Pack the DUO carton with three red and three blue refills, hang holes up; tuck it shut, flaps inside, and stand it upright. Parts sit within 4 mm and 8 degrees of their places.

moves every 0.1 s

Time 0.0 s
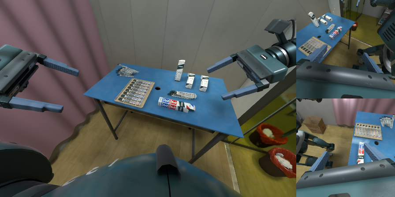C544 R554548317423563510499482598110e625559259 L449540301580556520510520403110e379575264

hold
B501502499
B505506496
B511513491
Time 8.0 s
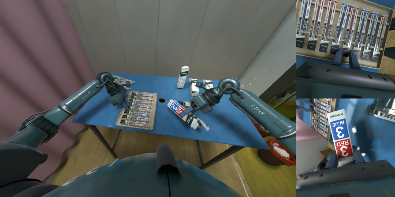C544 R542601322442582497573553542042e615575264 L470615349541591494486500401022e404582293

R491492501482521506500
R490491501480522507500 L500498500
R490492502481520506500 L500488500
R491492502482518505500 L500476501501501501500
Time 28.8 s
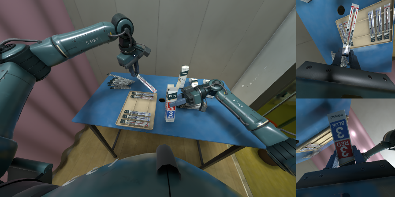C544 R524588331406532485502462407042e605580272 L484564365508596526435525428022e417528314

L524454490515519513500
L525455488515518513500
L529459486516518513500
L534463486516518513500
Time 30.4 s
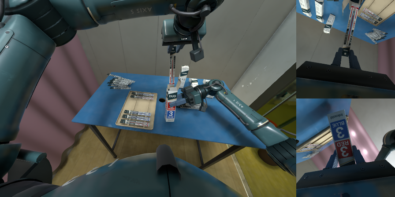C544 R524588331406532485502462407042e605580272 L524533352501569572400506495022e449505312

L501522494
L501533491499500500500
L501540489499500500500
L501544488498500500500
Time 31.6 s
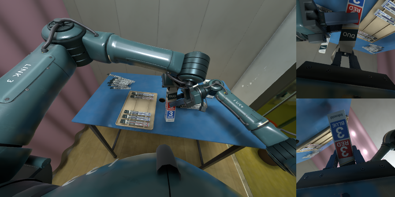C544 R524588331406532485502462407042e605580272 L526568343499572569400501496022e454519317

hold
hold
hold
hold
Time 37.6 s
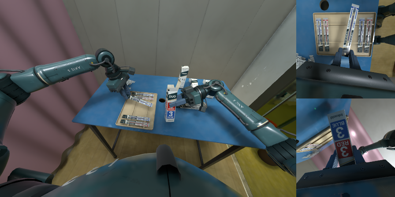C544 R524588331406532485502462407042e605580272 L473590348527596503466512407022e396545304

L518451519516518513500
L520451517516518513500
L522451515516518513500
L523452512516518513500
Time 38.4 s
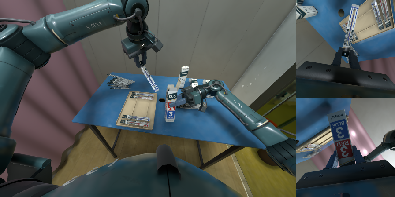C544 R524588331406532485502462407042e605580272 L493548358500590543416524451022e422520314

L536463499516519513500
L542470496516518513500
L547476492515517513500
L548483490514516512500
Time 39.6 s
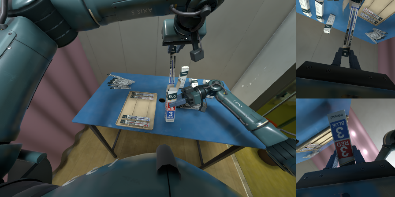C544 R524588331406532485502462407042e605580272 L524533352501569572400506496022e450505312

L501523492499500500500
L501534489499500500500
L501539487498500500500
L501543486498500500500
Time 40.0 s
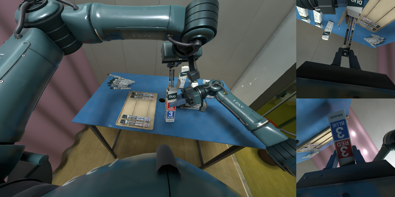C544 R524588331406532485502462407042e605580272 L525547348501570571400506495022e450510314

L501543486498500500500
L501540487498500500500
L501536489498500501500
L503527492498501502500
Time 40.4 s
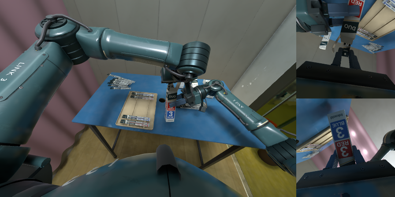C544 R524588331406532485502462407042e605580272 L525564343500572569400504495022e451517317

L505518496499502504500
L504508498
L502504499500500501510
L500501499500500500504
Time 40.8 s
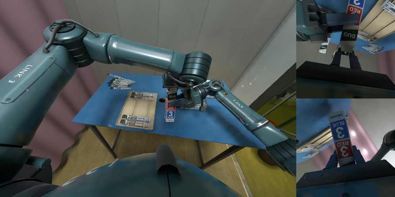C544 R524588331406532485502462407042e605580272 L527567342499572569400502496029e454519317

hold
hold
hold
hold
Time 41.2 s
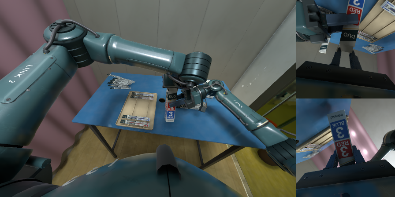C544 R524588331406532485502462407042e605580272 L527567342499572569400501497026e454519317

L494492494503499498500
L486485488505498497500
L476486489503494493500
L470495497497489490500
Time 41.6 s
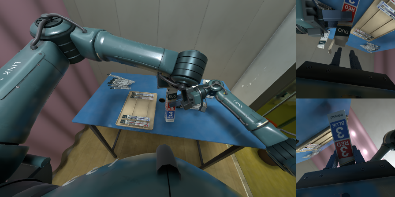C544 R523588332406532485502462407042e605580272 L520563338500570572401509491026e449517317

L468509509490484488500
L470520517485482487500
L472525521483481486500
L473525521483481486500
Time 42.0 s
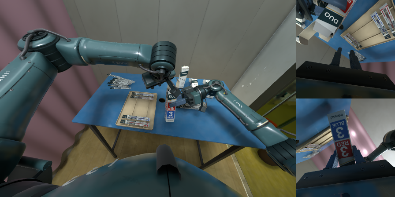C544 R524588331406532485502462407042e605580272 L507571345498583555410523463026e435524318

L473525520483481486500
L473524520483482486500
L473524521483482486500
L474524521483482486500
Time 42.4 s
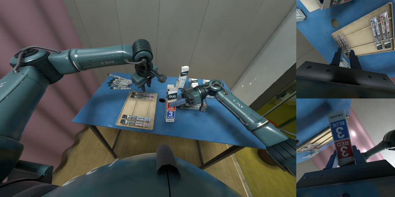C544 R524588331406532485502462407042e605580272 L496581354505594533429527435026e422534317

L474524521483481486500
L475523521483481486500
L475522521483482486500
L475522521483482486500
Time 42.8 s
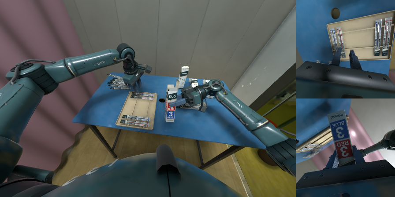C544 R524588331406532485502462407042e605580272 L485590363519598511455519413026e414542314

L475522522483481486500
L476522522483481486500
L478525520485484487500
L482527517488486490500
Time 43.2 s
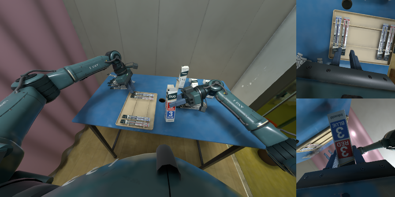C544 R524588331406532485502462407042e605580272 L475601371537593496481503402026e412550312

L490526510493492494500
L497521503
L500512500
L500505500
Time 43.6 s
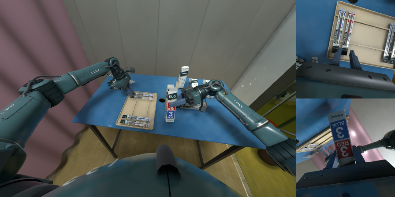C544 R524588331406532485502462407042e605580272 L474608373541591494485500401026e413555312

hold
hold
L500504500
L499509501500499501500
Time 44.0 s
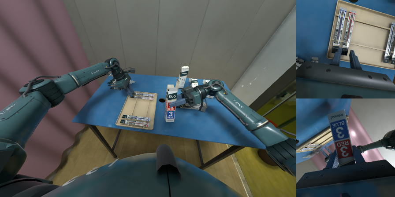C544 R524588331406532485502462407042e605580272 L474609373540591494485500401026e413555312

L499512501
L500512500
L501511499
L501509500
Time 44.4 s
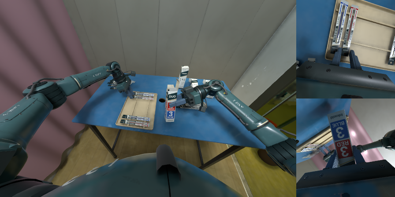C544 R524588331406532485502462407042e605580272 L474614373540592494486500401026e414557312

hold
L500501500
hold
L499500500500500500497
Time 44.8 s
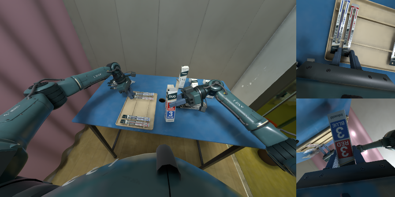C544 R524588331406532485502462407042e605580272 L474615373540592494486500401026e414558312

hold
hold
L500500500500500500497
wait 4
L500488500
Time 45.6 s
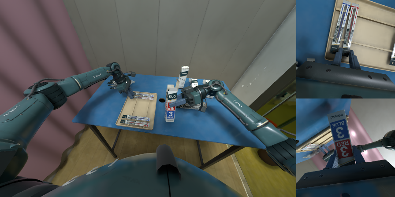C544 R524588331406532485502462407042e605580272 L473615373540592494486500401022e414558312

L501475500501501500500
L502462501505505503500
L504456500508510507500
L507451500512514510500
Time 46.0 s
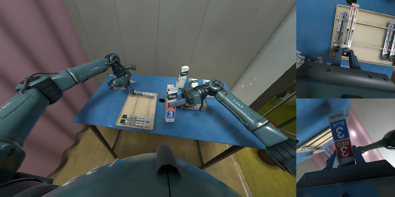C544 R524588331406532485502462407042e605580272 L474601373535594497479505402022e413551312

L510451499514517512500
L512451498515518513500
L514452496515518513500
L517451493516519513500
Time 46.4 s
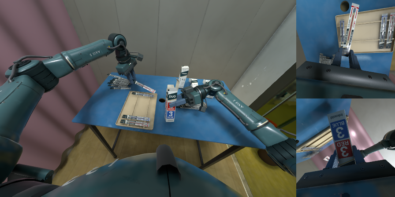C544 R524588331406532485502462407042e605580272 L479580372519598511453519414022e415539315

L519451491516519513500
L520452489516518513500
L522452487516518514500
L523454484515518513500
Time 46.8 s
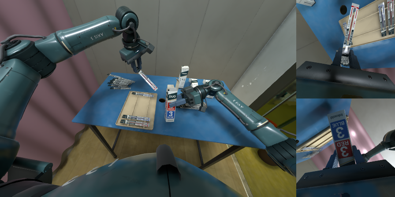C544 R524588331406532485502462407042e605580272 L487560368505595531428525435022e421527316

L525454482515518513500
L528458481515518513500
L534463481515518513500
L540471483515518513500
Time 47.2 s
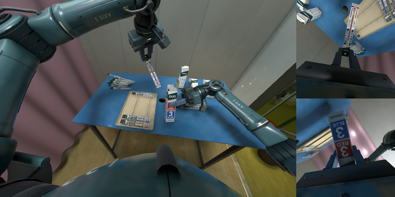C544 R524588331406532485502462407042e605580272 L497544361499587549412522459022e430515315

L545477486515518512500
L547483488514517511500
L543488489513514510500
L534493491510511508500
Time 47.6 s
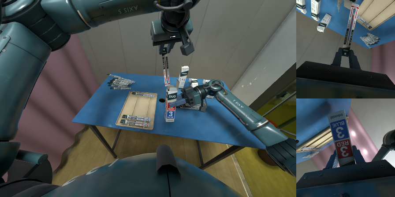C544 R523588331406532485502462407042e605580272 L518534354499574568401510488022e445507313

L523496494506508505500
L511498497503504502500
hold
hold
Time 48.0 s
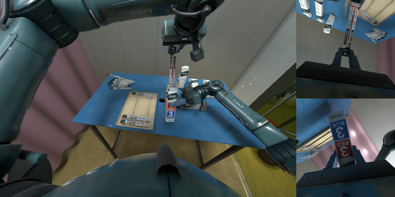C544 R523588331406532485502462407042e605580272 L524533352500569572400505495022e450506312

hold
L500510496
L500521492
L501533488499500500500
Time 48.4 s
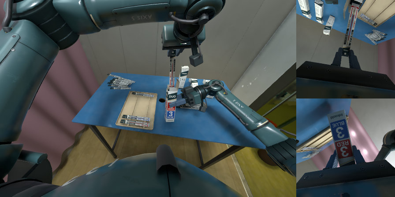C544 R524588331406532485502462407042e605580272 L524537351501569572400506495022e449507313

L502539485
L502542484499500500500
L501541485498500500500
L500539488498500501500
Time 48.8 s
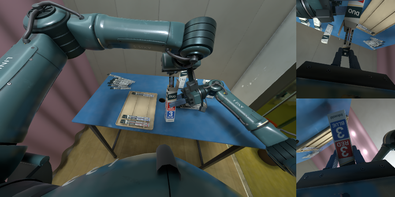C544 R524588331406532485502462407042e605580272 L525554345501570571400506495022e450514316

L501535490498500501500
L503527492498501502500
L505517495499502504500
L504508498
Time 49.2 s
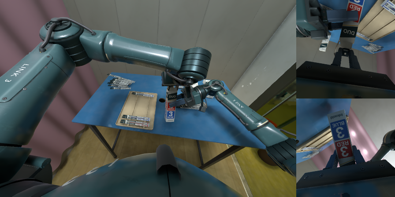C544 R524588331406532485502462407042e605580272 L526565342499572569400502496022e453518317

L502504499500500501505
hold
hold
hold
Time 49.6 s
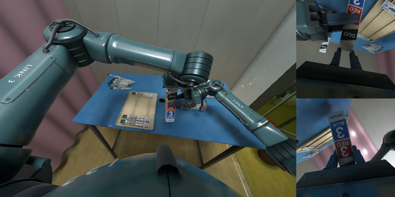C544 R524588331406532485502462407042e605580272 L527566341499572570400501496027e454519317

hold
hold
L493492494503500499500
L484486487505498497500
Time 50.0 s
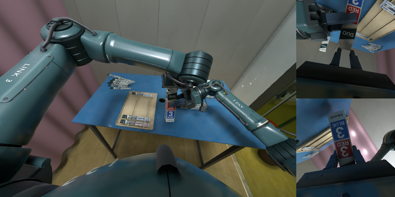C544 R523588331406532485502462407042e605580272 L525564340499570571400503496027e453518317

L474489484502493493500
L468499486496488490500
L466511492490484487500
L467521496485483487500
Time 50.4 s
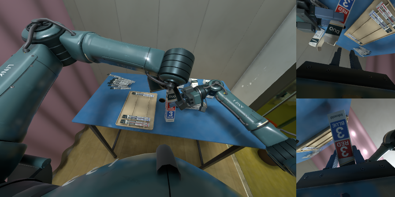C544 R524588331406532485502462407042e605580272 L512565335498575566404517478027e442519317

L469525498483482486500
L469526499482481486500
L470525499483481486500
L470524498483481486500
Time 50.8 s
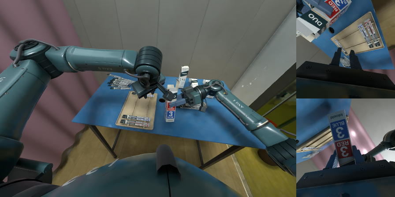C544 R524588331406532485502462407042e605580272 L499576334501590544419526448027e426529317

L470524498483482486500
L471524498482482486500
L471524498482482486500
L471523499483481486500
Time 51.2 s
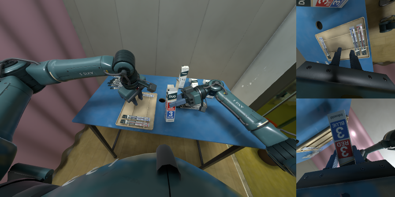C544 R524588331406532485502462407042e605580272 L486586334512597521442524423027e408539311

L472522499483482486500
L472522499483482486500
L472522499483482486500
L473522500483482487500
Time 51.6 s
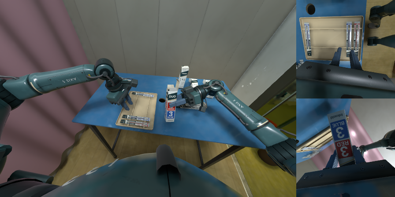C544 R524588331406532485502462407042e605580272 L475596333529596503469512406027e393547300

L475524500485483488500
L479527500488486490500
L488526500492492494500
L496522500
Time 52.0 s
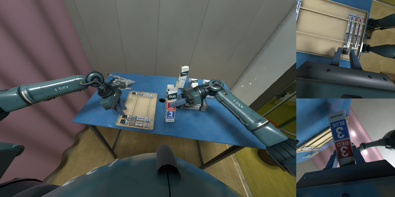C544 R524588331406532485502462407042e605580272 L468606333541591494485500401027e385552292

L500513500
hold
hold
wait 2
L501504499
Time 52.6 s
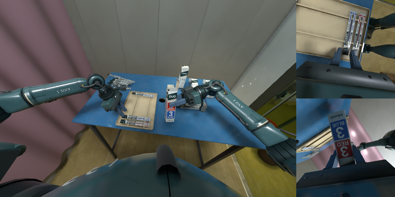C544 R524588331406532485502462407042e605580272 L467608333540591494485500401027e386553292

L501508498500499500500
L500511499
L499511500
L500511500
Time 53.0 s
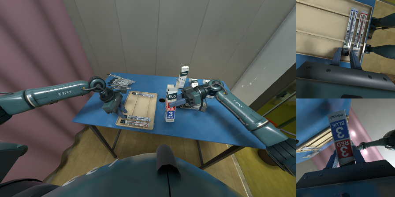C544 R524588331406532485502462407042e605580272 L467612333540591494486500401027e386554291

L500509500
L500505500
hold
hold
L500500499500500500497
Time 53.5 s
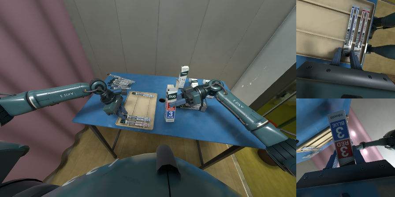C544 R524588331406532485502462407042e605580272 L467615333540591494486500401027e386555291

hold
L500500500
L500500500500500500497
hold
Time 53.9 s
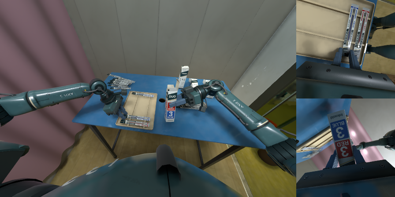C544 R524588331406532485502462407042e605580272 L468615333540591494486500401022e386555291

hold
hold
hold
L500488500
L501475502501501501500
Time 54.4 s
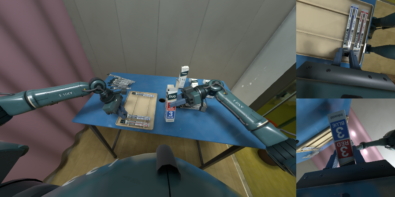C544 R524588331406532485502462407042e605580272 L468611333540591494486500401022e386555291

L503462509505505503500e504483509
L506456517508509507500
L510452523512514510500
L514452526514517512500
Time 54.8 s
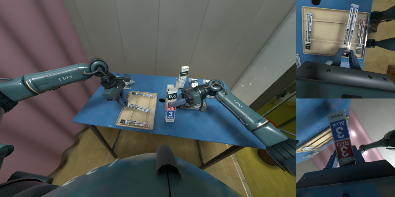C544 R523588331406532485502462407042e605580272 L471593340530595501470511405022e390547297

L517452527516518513500
L519451526516519514500
L520451523516519513500
L522451520516518513500
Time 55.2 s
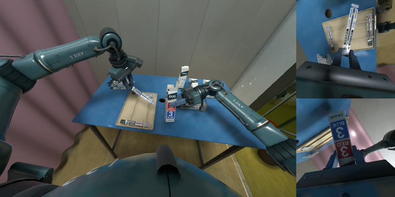C544 R523588331406532485502462407042e605580272 L479572350513597518443522421022e403537308

L524452518516518513500
L526452516516518513500
L528453513516518513500
L529454510516518513500
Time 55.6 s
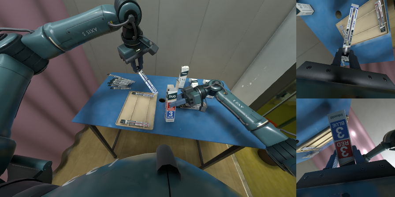C544 R523588331406532485502462407042e605580272 L490552356502593538421525444022e418525314

L533458507516519513500
L537463503516519513500
L542471498516518513500
L547477494516518513500
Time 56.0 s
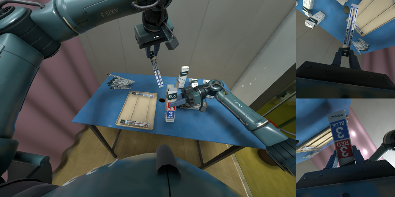C544 R523588331406532485502462407042e605580272 L506538357498581558405517473022e433513315

L547484491514517512500
L544488490512515510500
L533493491510511507500
L522496493507507504500
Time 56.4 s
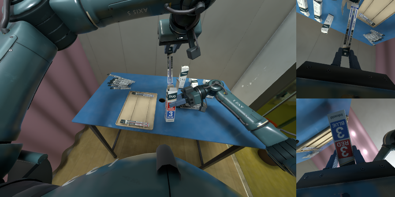C544 R523588331406532485502462407042e605580272 L522533353500570571400506493022e448507313

L511498497503504502500
hold
L500500500500500500500
hold
L500502499
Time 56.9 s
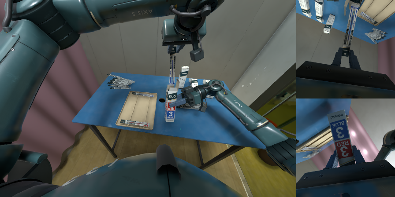C544 R523588331406532485502462407042e605580272 L524533352500569572400505496022e450507313

L500510496
L500520491499500500500
L501530486
L501537483499500500500
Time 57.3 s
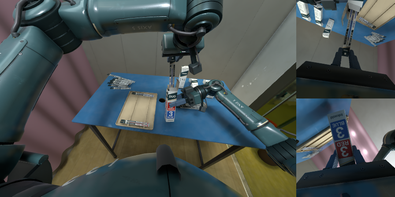C544 R524588331406532485502462407042e605580272 L525542348500570572400505496022e450509314

L501541483498500500500
L501541485498500501500
L501539487498500501500
L501535489498501501500
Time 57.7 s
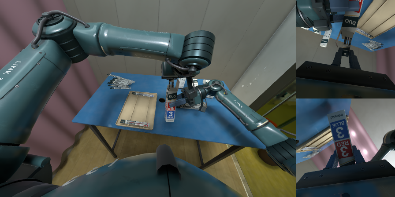C544 R523588331406532485502462407042e605580272 L525559342500572570400504496022e451516316

L503526492498501502500
L505517495499501503500
L504508498499501503500
L501504499500501501505
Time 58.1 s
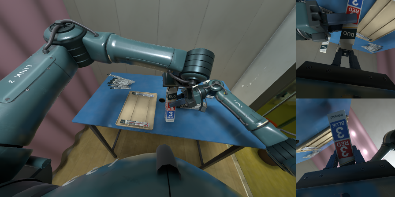C544 R523588331406532485502462407042e605580272 L526565340498573569400500497022e454519317

L500501500500500500500
hold
hold
L500500500
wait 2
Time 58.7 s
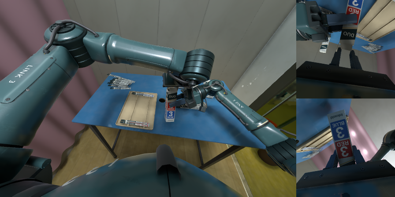C544 R524588331406532485502462407042e605580272 L526565340498572569400501497027e454519317

L493493494503500498500
L486486488506498496500
L484484486503492493500e489486497
R500500500501500500500 L488488488497487490500e492484496
